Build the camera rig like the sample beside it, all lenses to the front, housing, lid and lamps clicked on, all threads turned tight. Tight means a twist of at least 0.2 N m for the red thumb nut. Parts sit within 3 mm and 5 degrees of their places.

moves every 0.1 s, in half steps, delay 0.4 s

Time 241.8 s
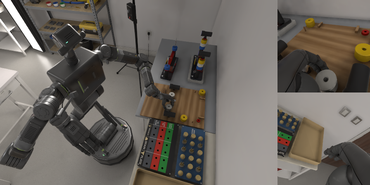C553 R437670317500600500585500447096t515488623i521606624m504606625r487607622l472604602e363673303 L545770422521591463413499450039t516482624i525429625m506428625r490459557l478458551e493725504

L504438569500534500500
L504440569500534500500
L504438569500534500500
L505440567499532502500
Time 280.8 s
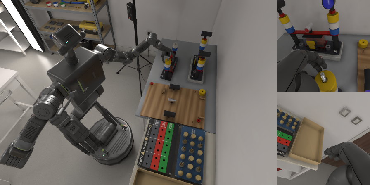C553 R437670317500600500585500447096t515488623i521606624m504606625r487607622l472604602e363673303 L549729507513591461405500469058t515490624i524417625m506417625r490459561l478461556e461738529

L570470450513524502500
L566474452511524501500r500500502
L553480461509518500500r500501501
L536486473505512498500
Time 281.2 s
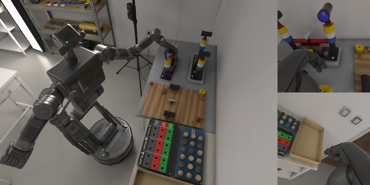C553 R437670318500600500585500447096t515488623i521606624m504606625r487607622l472604602e363673303 L555719503509593463403500476058t515490624i524417625m507417625r490459564l478461558e471728531

L519492485503508499500
hold
hold
hold
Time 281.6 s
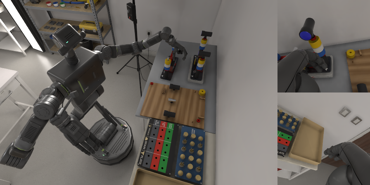C553 R437670317500600500585500447096t515488623i521606624m504606625r487607622l472604602e363673303 L568715494502595470400499492058t515490625i524417625m507417625r490459566l478461560e483714531

hold
hold
L498496495501500498500e497494505
L498490486503502499500e502488505
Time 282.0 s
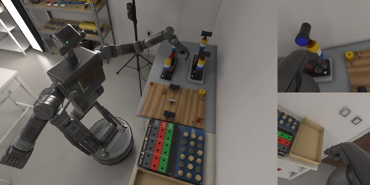C553 R437670317500600500585500447096t515488623i521606624m504606625r487607622l472604602e363673303 L570714492501596471400500496058t515490625i524417625m507417625r490460566l478461560e485712529

L495484473505506498500e508482502
L493478461506508496500e512480499
L490472453509508495500e513476497
L486472446511510496500e514468498
L484474447513512497500e513464502
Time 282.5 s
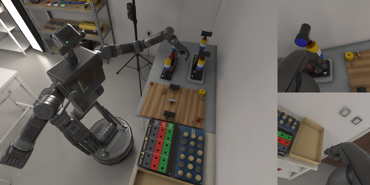C553 R437670317500600500585500447096t515488623i521606624m504606625r487607622l472604602e363673303 L570713491501596472400500496058t515490625i524417625m507417625r490460566l478461560e485711530

L478478449514512498500e511458505
L475484456514510498500e508460506
L473488464514508498500e505460507
L472494471513506500500e503462508
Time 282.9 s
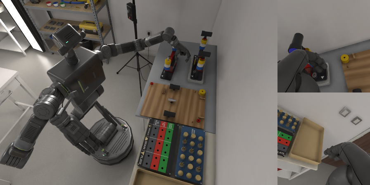C553 R437670317500600500585500447096t515488623i521606624m504606625r487607622l472604602e363673303 L569709482502598478400503503058t515490625i524417625m507417625r490460566l478461560e488706529

L472498480513504500500e499462511
L475502488513504502500e496468512
L477506493510502503500e495476511
L481506497507500504500e496482507
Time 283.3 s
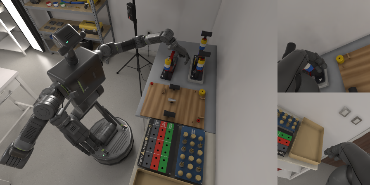C553 R437670317500600500585500447096t515488623i521606624m504606625r487607622l472604602e363673303 L564706473502599488401503510058t515490625i524417625m507417625r490460566l478461560e490697530

L487504500504500502500e497484505
L491502500e498490504
L496498500502500501500
hold
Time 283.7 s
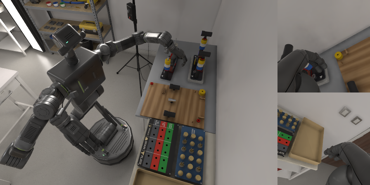C553 R437670317500600500585500447096t515488623i521606624m504606625r487607622l472604602e363673303 L559707471501600498401501513058t515490625i524417625m507417625r490460566l478461560e490690532

hold
hold
B500500497
B500500488
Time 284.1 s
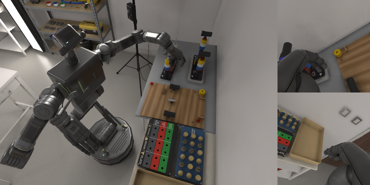C553 R437670317500600500585500447096t515488623i521606624m504606625r487607622l472604602e364673303 L557707471500600500401500513058t515490625i524417625m507417625r490460566l478461560e489688533

B500500473
B500500458
B500501445
B499501436
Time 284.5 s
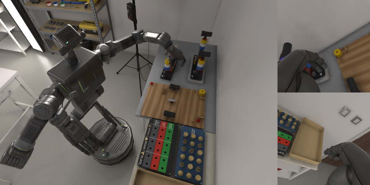C553 R436670317500600500585500447096t515488623i521606624m504606625r487607622l472604602e363673303 L557707470500600500401500513058t515490625i524417625m507417625r490460566l478461560e490688533

B499501429
B499501425
B500501424
B500501429
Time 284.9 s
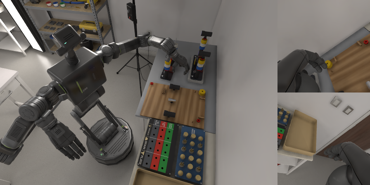C553 R421670313500600500577500436096t515488623i521606624m504606625r487607622l472604602e349673307 L561707449500600500404500526058t515490625i524417625m507417625r490460566l478461560e500688522

B500501434
B499501443
B499501456
B500501470
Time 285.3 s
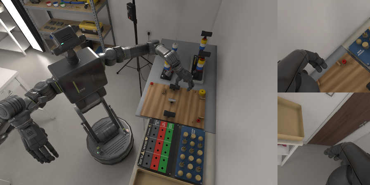C553 R394670311500600500561500421096t515488623i521606624m504606625r487607622l472604602e324673321 L560707414500600500411500546058t515490625i524417625m507417625r490460566l478461560e517688498

B500500485
hold
hold
hold
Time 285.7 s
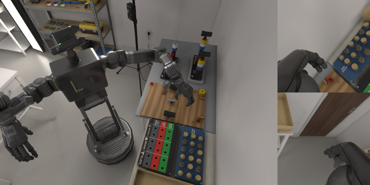C553 R376670313500600500548500412096t515488623i521606624m504606625r487607622l472604602e306673335 L556707389500600500420500559058t515490625i524417625m507417625r490460566l478461560e526688478

hold
L499478502
L502460505500498500500
L511462514500494500500
L524480528500486500500
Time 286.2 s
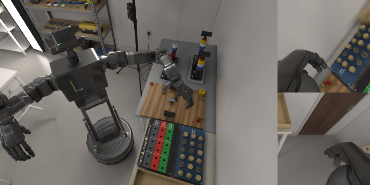C553 R374670314500600500547500412096t515488623i521606624m504606625r487607622l472604602e303673338 L555707387500600500420500561058t515490625i524417625m507417625r490460566l478461560e527688474

L540506546500478500500
L550528561500472500500t500503500i500497500m500497500
L556542568500470500500
L558546569500470500500m500497500
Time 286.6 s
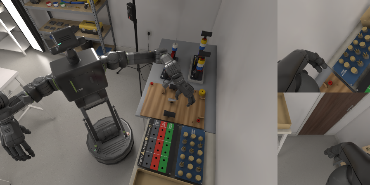C553 R374670314500600500547500412096t515488623i521606624m504606625r487607622l472604602e303673338 L556702388500600500419500559058t515490625i524417625m507417625r490460566l478461560e528688473

L557546566500470500500
L558546564501468498500
L556546563501468498500
L555546565500470500500
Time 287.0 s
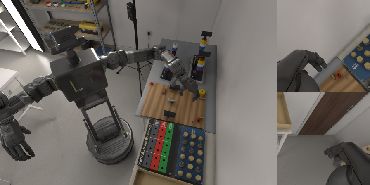C553 R374670314500600500547500412096t515488623i521606624m504606625r487607622l472604602e303673338 L566707399499600500410499543062t515492625i524415625m507415625r490460566l478461560e526686482

L557546566500468500500
L557546566501468498500
L556546563501470498500
L555546565501470498500
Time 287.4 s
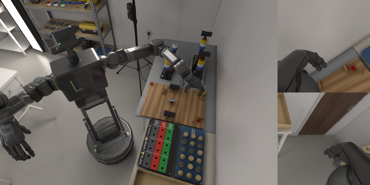C553 R374670314500600500547500412096t515488623i521606624m504606625r487607622l472604602e303673338 L578717413500600500402500522063t515492625i524414625m507414625r490460566l478461560e523682490

L557546566500468500500
L555546565500468500500
L556546563501470498500
L556546563501470498500
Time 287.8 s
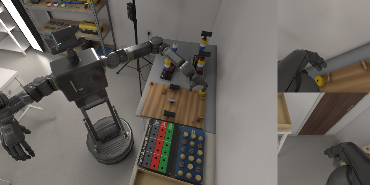C553 R374670314500600500547500412096t515488623i521606624m504606625r487607622l472604602e303673338 L590727427500600500400500500063t515492625i524414625m507414625r490460566l478461560e521681493

L556546563501470498500
L554548562501470498500
L549552558501472498500
L540556549500476500500
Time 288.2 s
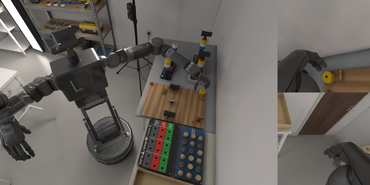C553 R374670314500600500547500412096t515488623i521606624m504606625r487607622l472604602e303673338 L603737441499600500403499477063t515492625i524414625m507414625r490460566l478461560e522683491

L525558530500484500500
L512554512501492498500
L502534501
hold
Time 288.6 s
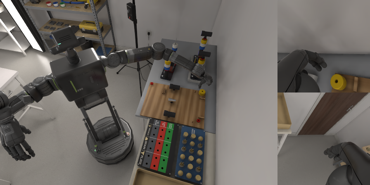C553 R374670314500600500547500412096t515488623i521606624m504606625r487607622l472604602e303673338 L614748454500600500410500457063t515492625i524414625m507414625r490460566l478461560e524689485

hold
hold
hold
hold
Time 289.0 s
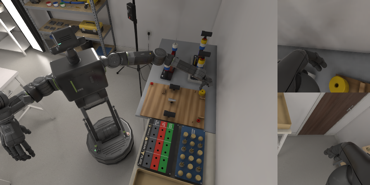C553 R375670314500600500547500412096t515488623i521606624m504606625r487607622l472604602e303673338 L618759459500600500413500450063t515492625i524414625m507414625r490460566l478461560e525695479

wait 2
Le497510501
Le496522500
Le494528499
hold
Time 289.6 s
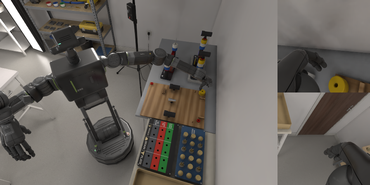C553 R375670314500600500547500412096t515488623i521606624m504606625r487607622l472604602e303673338 L618759459500600500413500450063t515492625i524414625m507414625r490460566l478461560e525696479

Le496524496
Le495530493
Le493532492
Le494530490
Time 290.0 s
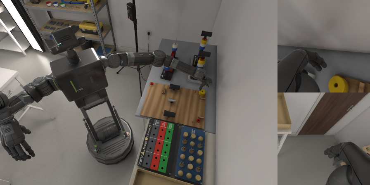C553 R374670314500600500547500412096t515488623i521606624m504606625r487607622l472604602e303673338 L618759459500600500413500450063t515492625i524414625m507414625r490460566l478461560e525699479

Le493532488
Le495532484
Le494532481
Le493530479
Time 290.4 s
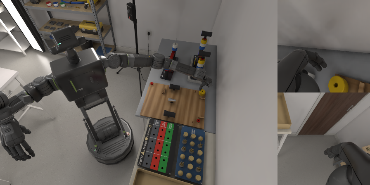C553 R374670314500600500547500412096t515488623i521606624m504606625r487607622l472604602e303673338 L618759459500600500413500450063t515492625i524414625m507414625r490460566l478461560e524704478

Le493530474
Le494528472
Le494526472
hold
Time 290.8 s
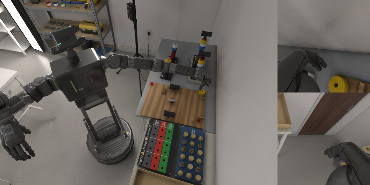C553 R374670314500600500547500412096t515488623i521606624m504606625r487607622l472604602e303673338 L618759459500600500413500450063t515492625i524414625m507414625r490460566l478461560e522711475

hold
hold
L498510499
L498524499
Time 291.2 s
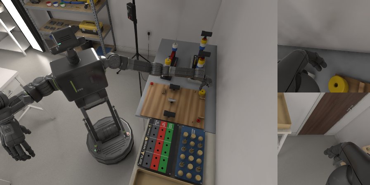C553 R374670314500600500547500412096t515488623i521606624m504606625r487607622l472604602e303673338 L618759459500600500413500450063t515492625i524414625m507414625r490460566l478461560e521717469

L496538498
L498540499
L497542501
L498538499
L498530499
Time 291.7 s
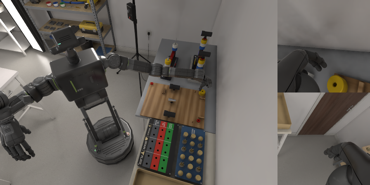C553 R374670314500600500547500412096t515488623i521606624m504606625r487607622l472604602e303673338 L618762459500600500413500450063t515492625i524414625m507414625r490460566l478461560e520718468

L498520499
L498510499
hold
hold
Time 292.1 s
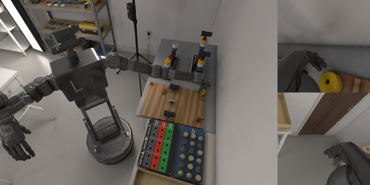C553 R374670314500600500547500412096t515488623i521606624m504606625r487607622l472604602e303673338 L618771459500600500413500450063t515492625i524414625m507414625r490460566l478461560e520720466

hold
hold
L497496501
L496496503
